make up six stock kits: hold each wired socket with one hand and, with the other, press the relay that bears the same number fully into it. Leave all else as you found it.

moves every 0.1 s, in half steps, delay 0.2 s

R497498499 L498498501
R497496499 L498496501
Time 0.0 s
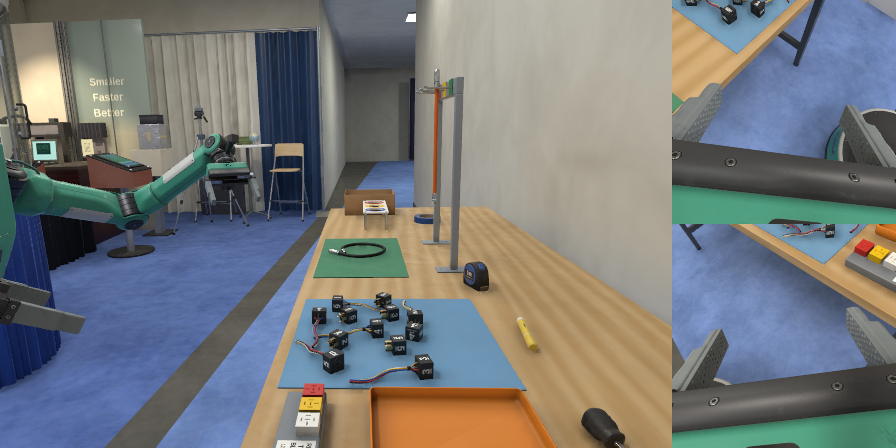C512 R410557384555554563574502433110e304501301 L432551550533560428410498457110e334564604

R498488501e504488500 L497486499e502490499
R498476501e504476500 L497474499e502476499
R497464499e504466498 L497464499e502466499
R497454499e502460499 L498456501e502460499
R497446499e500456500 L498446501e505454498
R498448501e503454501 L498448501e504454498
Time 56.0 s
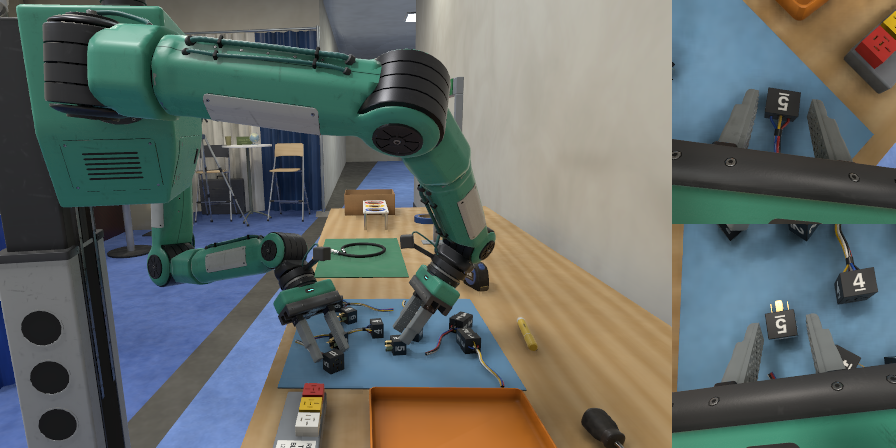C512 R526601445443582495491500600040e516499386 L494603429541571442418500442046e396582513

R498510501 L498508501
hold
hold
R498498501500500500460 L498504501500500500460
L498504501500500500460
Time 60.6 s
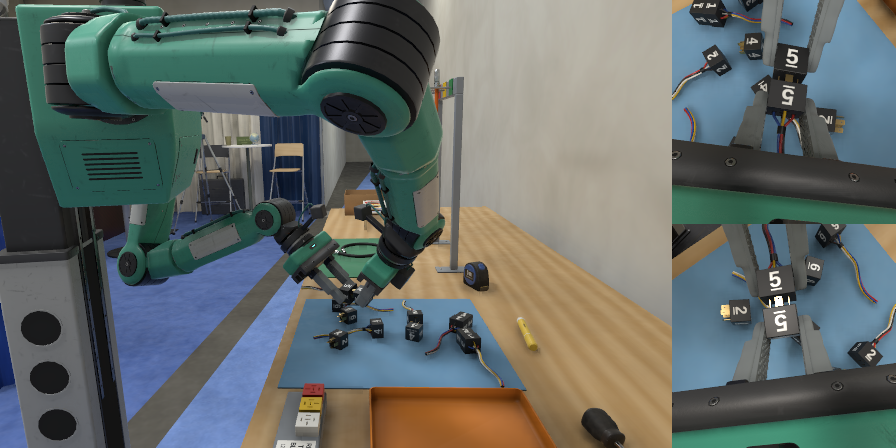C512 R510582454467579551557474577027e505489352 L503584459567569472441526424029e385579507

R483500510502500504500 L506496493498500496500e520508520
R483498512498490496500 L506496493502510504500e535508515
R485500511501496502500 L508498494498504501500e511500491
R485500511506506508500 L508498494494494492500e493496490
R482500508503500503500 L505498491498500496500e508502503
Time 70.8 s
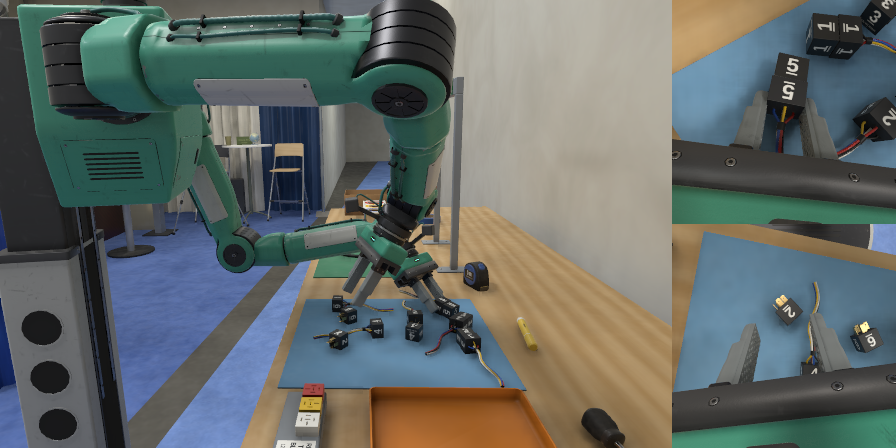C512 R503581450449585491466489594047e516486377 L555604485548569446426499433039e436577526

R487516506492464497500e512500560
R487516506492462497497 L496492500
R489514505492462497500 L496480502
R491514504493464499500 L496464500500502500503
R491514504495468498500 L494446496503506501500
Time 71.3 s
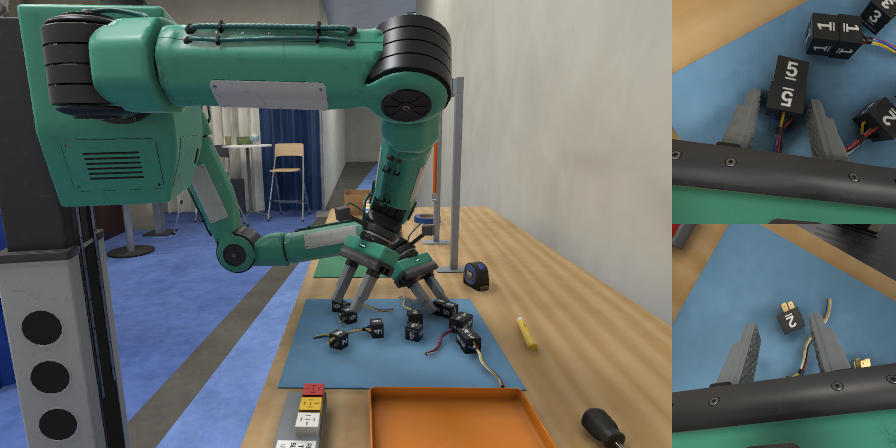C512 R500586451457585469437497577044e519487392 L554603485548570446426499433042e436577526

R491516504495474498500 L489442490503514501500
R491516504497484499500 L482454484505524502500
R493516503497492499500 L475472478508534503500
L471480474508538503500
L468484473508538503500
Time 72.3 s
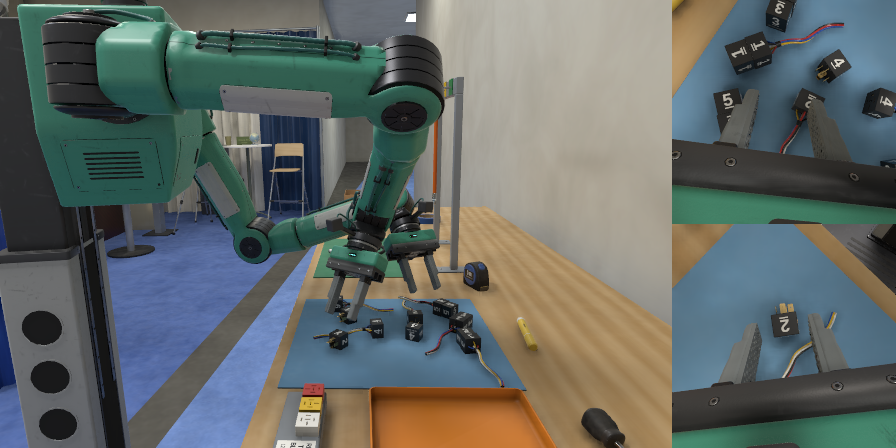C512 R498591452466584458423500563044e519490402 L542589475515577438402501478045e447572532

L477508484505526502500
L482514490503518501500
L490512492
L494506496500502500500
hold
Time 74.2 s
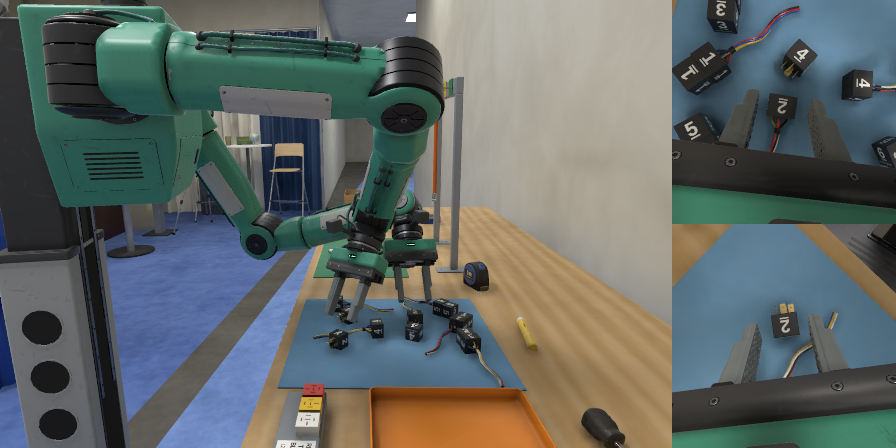C512 R498593452466584458423500563044e519492402 L537595471501580439400500499045e450570533

R497544499e493546499 L497544499
R498532501e495528509 L498534501
R498520501e497514503 L498522501
R498510501e498508501 L498510501
R498504501e499502498
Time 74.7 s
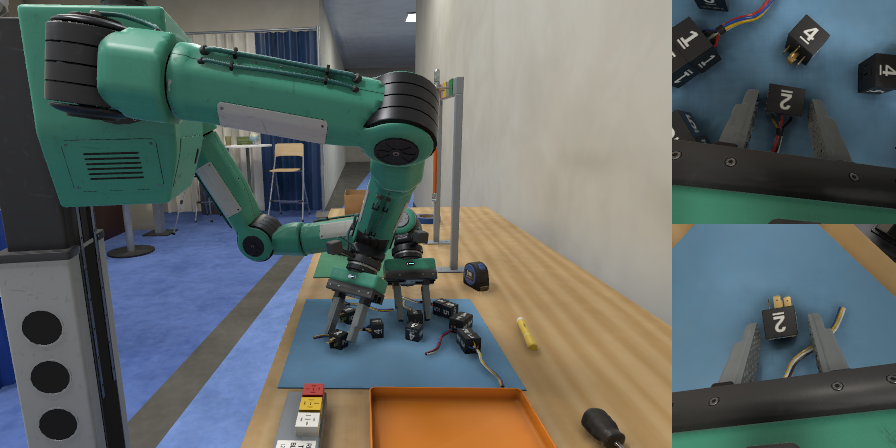C512 R498603452466584458423500564044e518501402 L537605471500580439400500499045e448571533

hold
hold
R500498500500500500460 L497502499502500499460
R498498501500500500460 L497502499502502499460
R498498501500500500461 L500502500500500500460
L500502500
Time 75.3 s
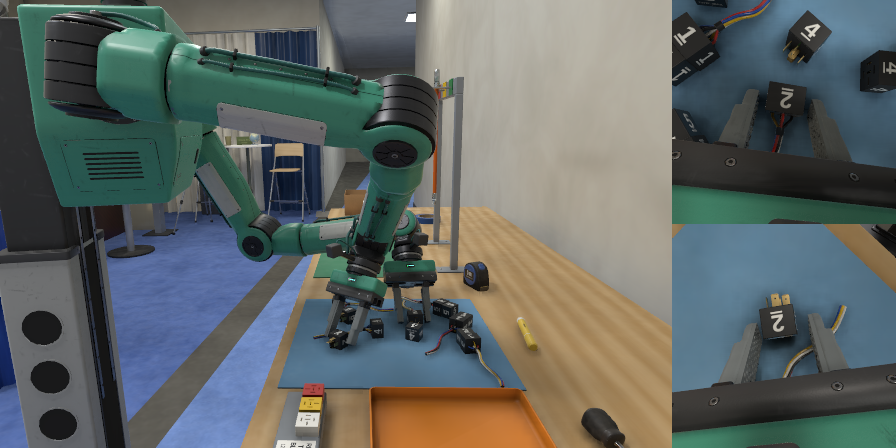C512 R498603452466584458423500564027e518502402 L537605471500580440400500500029e449571533

hold
R499490498 L500492500
R499478498 L500480500
R500456500 L497456499
R498436501502502499500 L496434500
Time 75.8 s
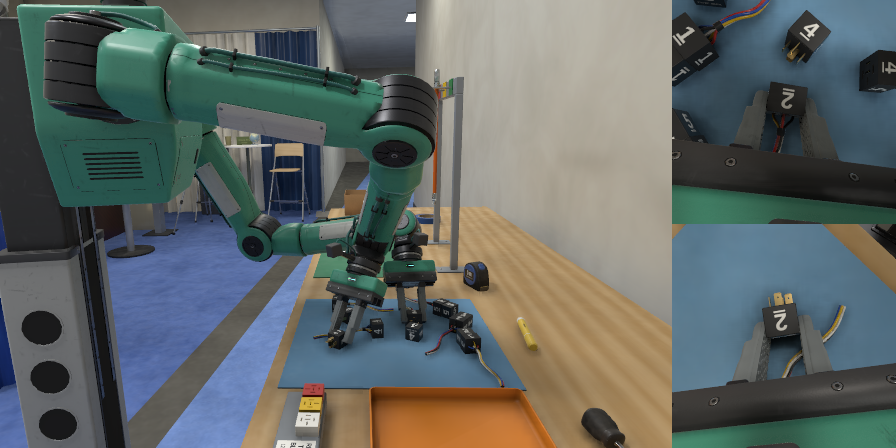C512 R498602452466584458423500564027e518500402 L537605471500580440400500500029e449571533

R505430502512506497500 L494424501495500504500
R511440504524508494500 L489424500487500510500
R515452504531510491500 L484440498481500517500
R514460502534512489500e490468419 L482458499475500522500
R514464502534512489500 L480472500472500526500
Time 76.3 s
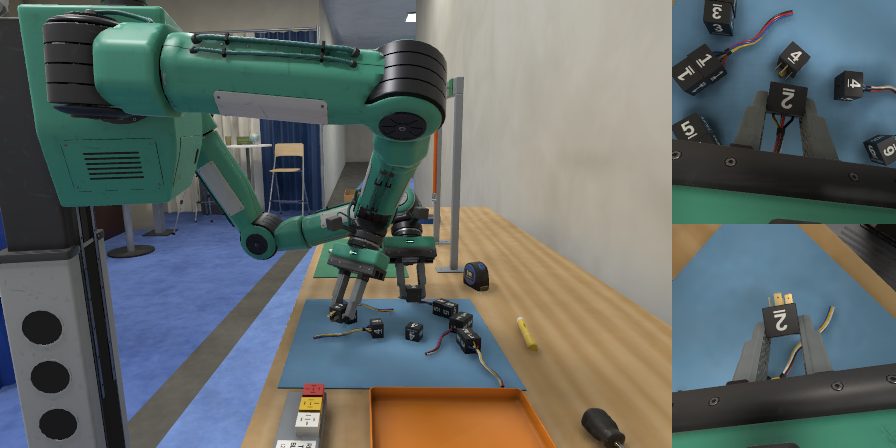C512 R500587453467589469425495566027e518490389 L536588471497576435400495499029e451570532

R516462506534512489500 L478476501472500526500
R516462506534512489500 L476478500474500525500
R518462505534512489500 L474478501473500523500e496500502
R520462504533512490500 L474476501471500524500e495500518
R520462506533512490500 L473478503472498526500e495502522
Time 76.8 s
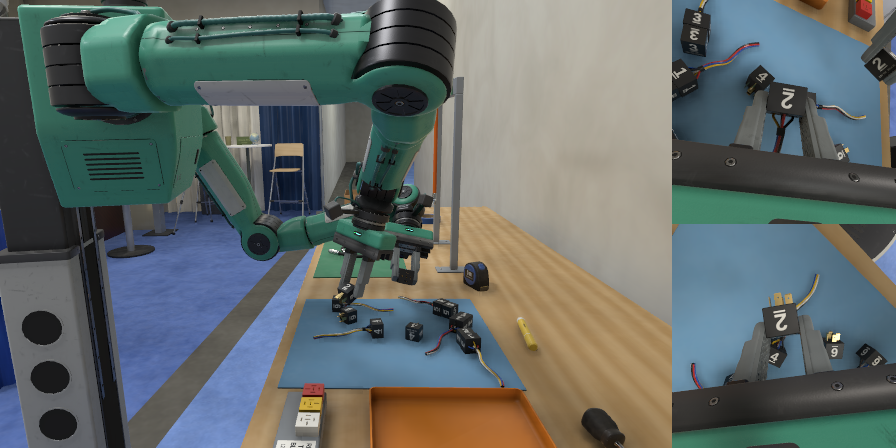C512 R505577454477597506432480571027e513484368 L530580471481553418404471504029e450570530

R519464507534512489500 L472480502472498526500e492504521
R519464507534512489500 L471478500472500526500e489504520
R520464506534512487500 L471478500474500525500e488504518
R520466506532512488500 L473478499473500523500e485508505
R519466507533510490500 L473478499471498524500e482508499
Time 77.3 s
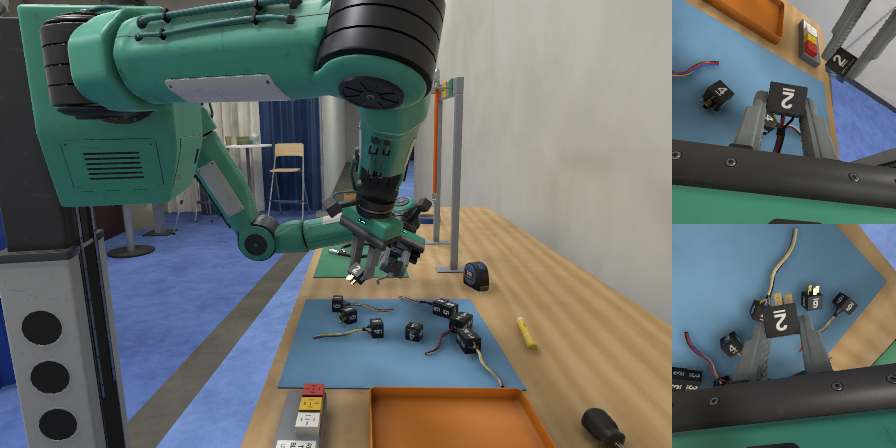C512 R510568455488593534437466569027e504485350 L524575471472529408413453512029e447572536

R519466509534510489500 L475480498472498526500e482508504
R519466509534512489500 L477480497472500526500e482508499
R519470507534512489500 L477480497471500524500
R519470507534512489500 L480478496471500524500
R517472508534512489500 L481478493474500525500
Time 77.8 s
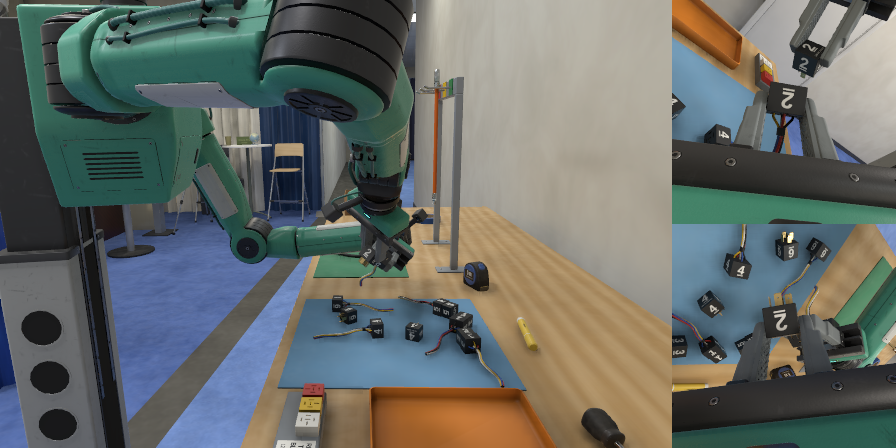C512 R516559457501579561439452563027e494488337 L518570471470498405425439524029e441575535

R516474506534512489500 L485476491477500521500
R514476507534512487500 L487474491481498517500
R512480508534512487500 L493474490487500510500
R511480510534512489500 L500478489
R509484511534512489500 L503486492
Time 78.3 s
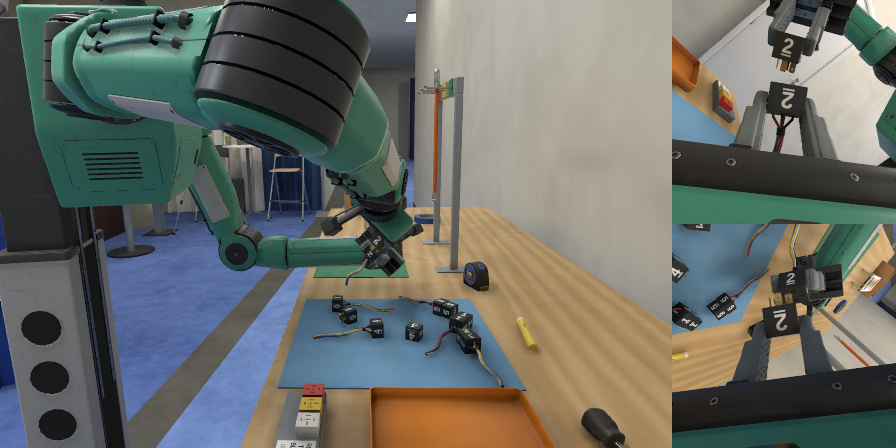C512 R521552459518553583439439551027e485495329 L514564468474473407437432538029e436577528

R507486510534512489500
R503488512531510491500
R504490514525508491500
R501498517515506493500
R497506517
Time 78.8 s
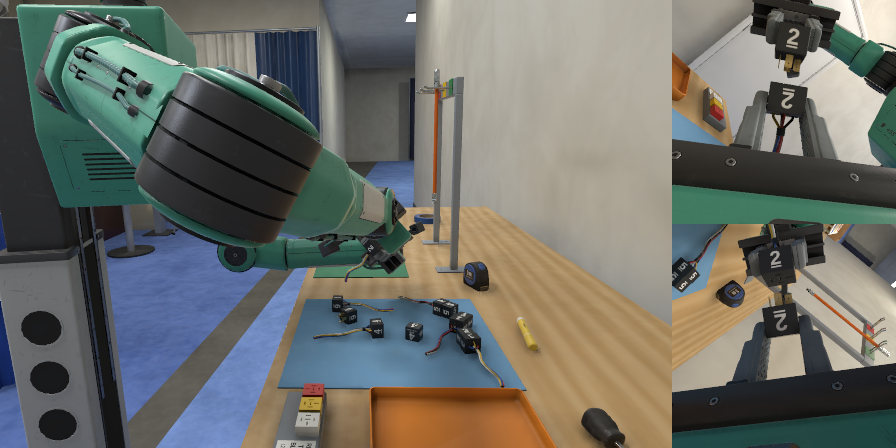C512 R523549461528528592438432540027e476513327 L515562467474472408438432538029e437577527

R495504513502502499500
hold
hold
hold
hold
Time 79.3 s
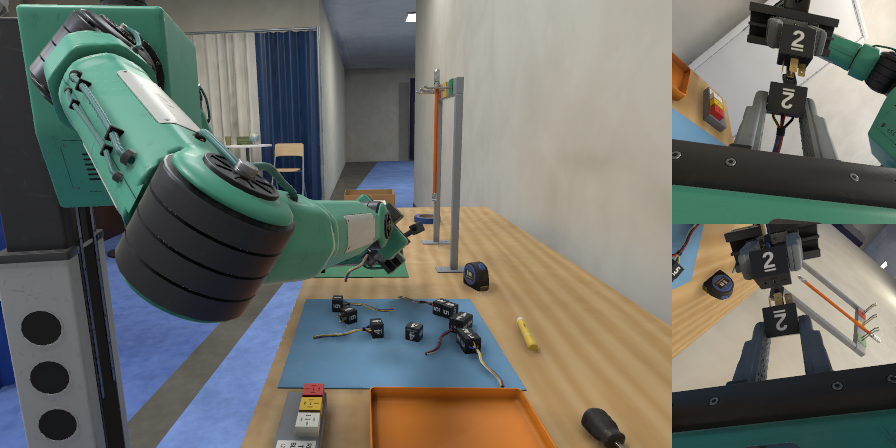C512 R524550463531523592438432538027e473521328 L515562467474472408438432538029e437577527

hold
R497498503 L497498503
R495498504
L497498503
R495498504
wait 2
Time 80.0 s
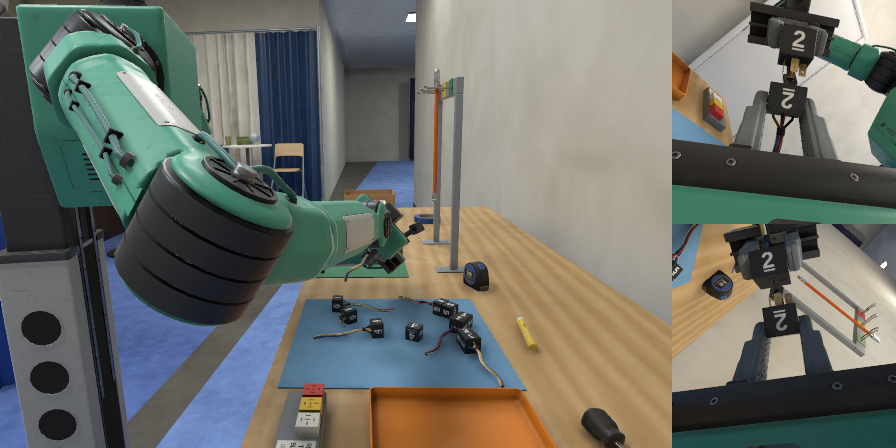C512 R523550463531523592438432538027e473521328 L515562467474472408438432538029e437577527

R495504502
R493508503
R494508505501500497500
R494506505
R494506505
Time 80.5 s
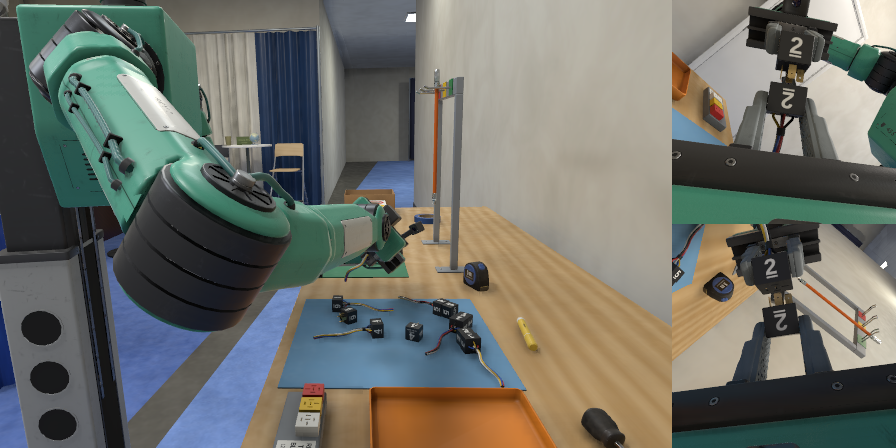C512 R523551464531523592437432538027e472523329 L515562467474472408438432538029e437577527

R494504505
R494502505
R494502505
R494502505 L497496499500498500500
R494504507498500501500 L499494498498498501500
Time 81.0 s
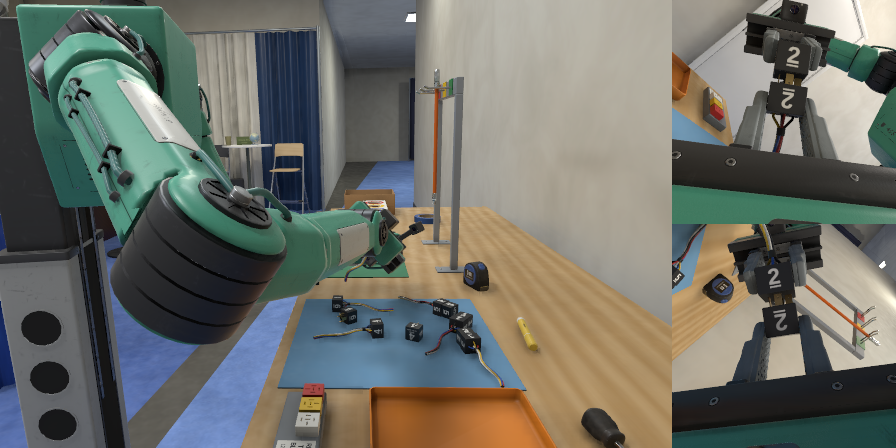C512 R522553465531522592437432538027e471526329 L515562467474472408438432538029e437577527

hold
hold
R494502505
hold
hold
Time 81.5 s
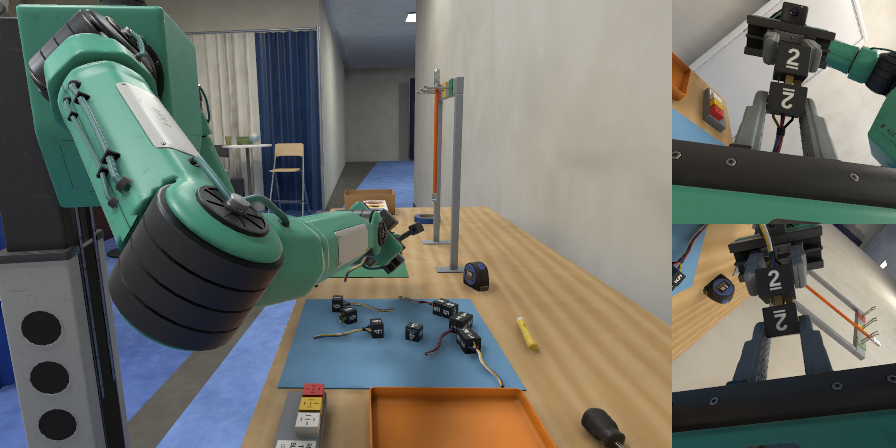C512 R522553465532523592437432538027e471527329 L515562467474472408438432538029e436577527

R491504509497498499500 L498492496501498502500
R490508511 L500490496499498503500
R491510513500496504500 L501488493496500495500
R489512514500492511500 L500488491494504492500
R489510514499498503500 L502488490497500499500
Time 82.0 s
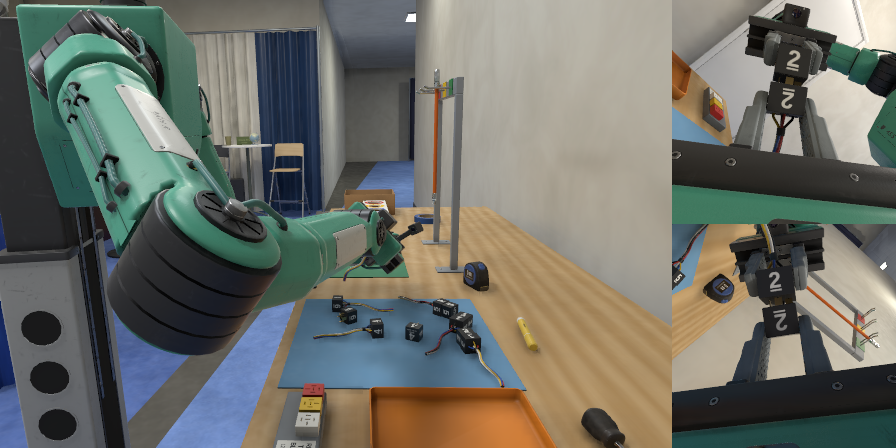C512 R521553465530522593437432537027e471527330 L515562467474472408437433539029e436577527

R488508512495504494500 L502486490502494510500
R485508511497500499500e500514509 L498486490499496503500
R488508512502492510500e549448507 L500486491494502492500
R492512512501496506500e527480507 L505488491497500497500
R492510512496502495500e483540510 L505490491501494508500
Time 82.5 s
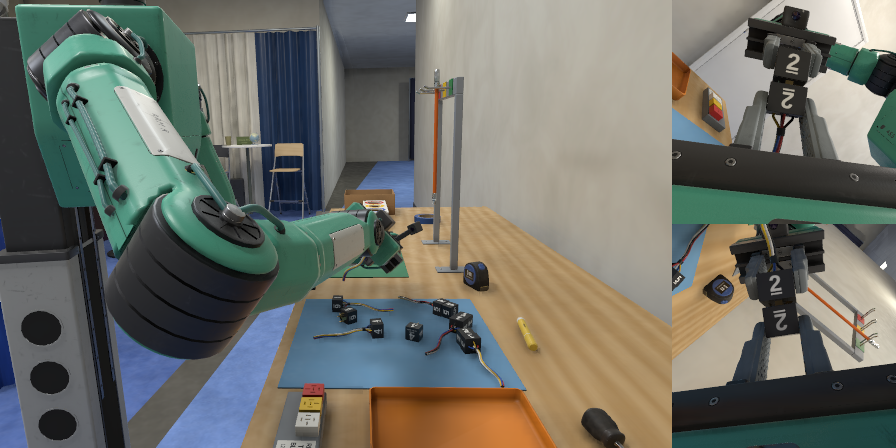C512 R521553466530522593437432537027e473525330 L514562467473471408437433539029e436576527

R487508510496500500500 L498486490499496503500
R487508510500492511500 L498484490496504491500
R491510513500496504500 L502488490497502497500
R492510512495502494500 L505490491501494508500
R488508512497500499500 L500488491499496503500
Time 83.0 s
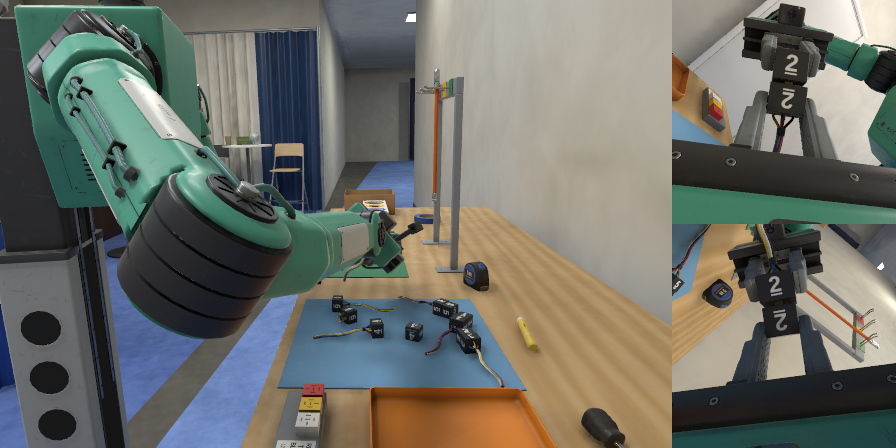C512 R521554466530523593437431537027e473525330 L515562467473472408437433539029e437577527

R488508512502494510500 L499486492496502491500
R491510513501496506500 L502488490497500497500
R492510510496502495500 L502488490500494509500
R488508512497500499500 L500486491499498503500
R487508510500494509500 L499486492496504491500
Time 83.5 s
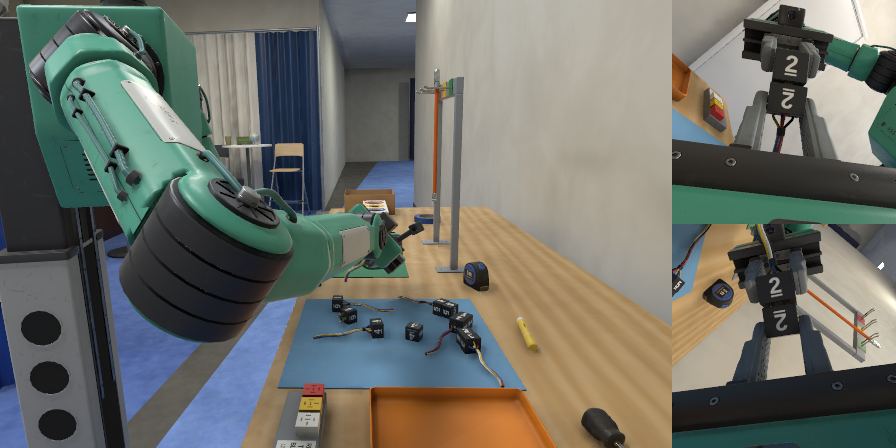C512 R521554466531523592437433538027e470528330 L515562467475472407438431538029e435577527

R492508512498496505500 L502488490497500497500
R492510512496502495500e487530510 L505488491500494509500
R488508512497500499500 L500486491499498503500
R487508510502494510500 L498486490496504491500
R490510511498496505500 L502488490497500497500
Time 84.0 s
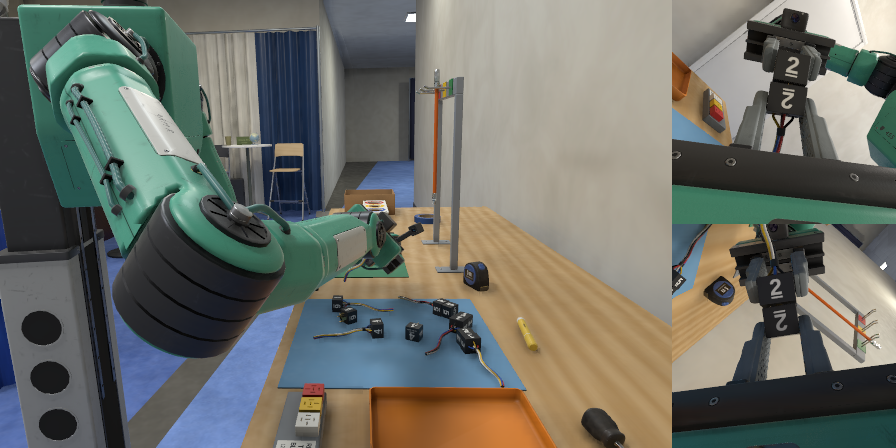C512 R521554466531523592437432538027e470529330 L514562467474472408438432538029e436577528

R492510512495502494500 L503488492501494508500
R488508512497498499500 L500488491499496503500
R487508510502492510500 L498486490496504491500
R492510510498496505500 L502488490496502495500
R492510512496504495500 L503490492501494508500
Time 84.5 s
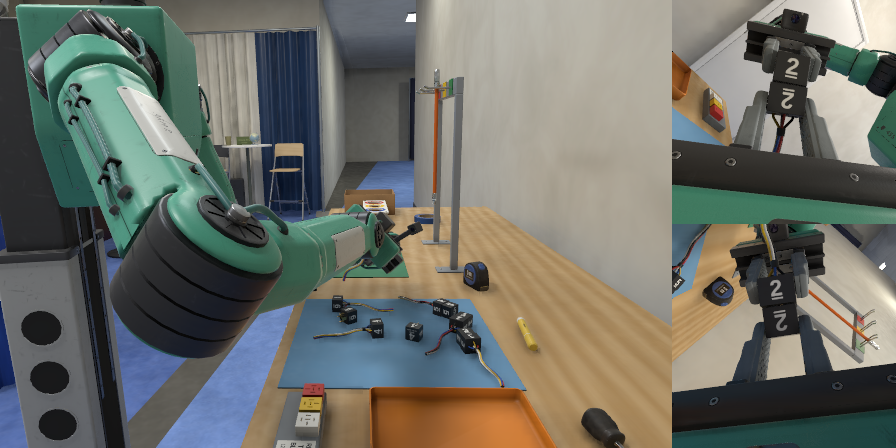C512 R521554466529522593437431536027e473525330 L514562467473472408437433539029e436577528

R488508512497500499500 L500488491499496503500
R487506510502494510500 L499486492496502491500
R492508510498496505500 L503488492497500497500
R492510512496502495500 L503490492501494508500
R490508511497500499500 L500488491499498503500
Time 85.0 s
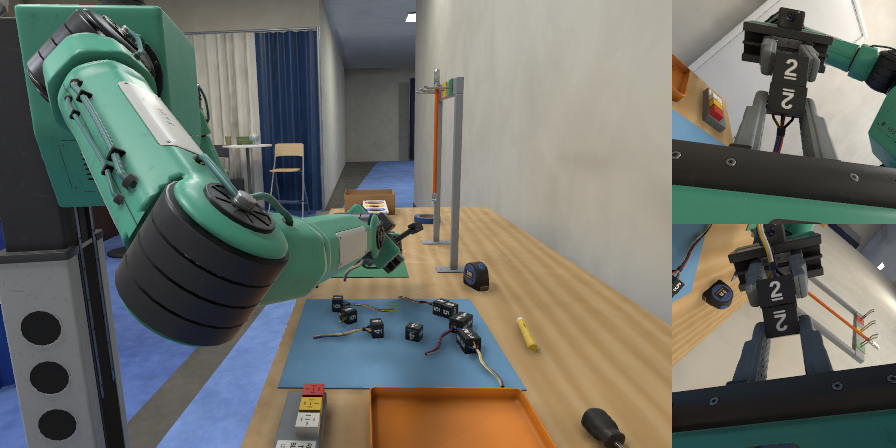C512 R521555466531523592437432538027e472526330 L515562467474472408438432538030e436577528

R489506509501494508500 L500486491494504492500
R492508510500496504500 L502488490497500497500
R492508512496502495500 L501490493501494508500
R488506512497500499500 L499488492499498503500
R490506511501494508500 L499488492496504491500
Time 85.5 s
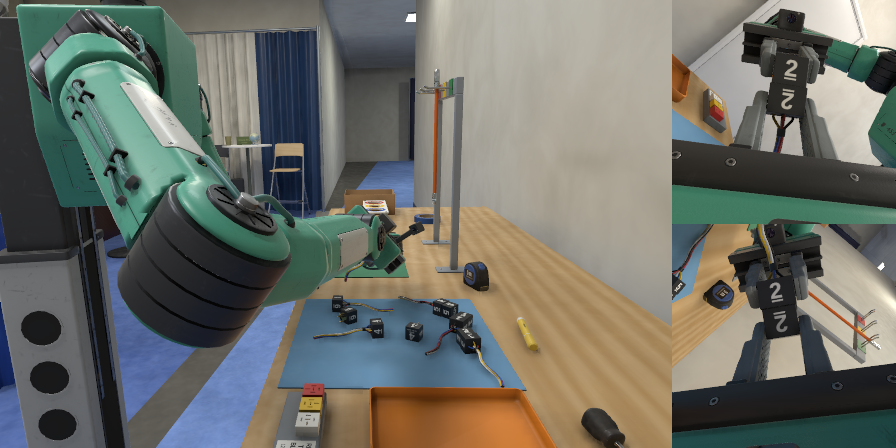C512 R521555466531523592437433539027e470529331 L515562467475472407438431538030e436577528

R492508510500496504500e528476505 L503490492498500496500
R492508510496502495500e491524509 L503490492501494508500
R490506511497500499500e499514507 L499488492499498503500
R489506509501494508500e536466506 L499488492495504494500
R493508510500496504500e520486506 L501490493497500497500
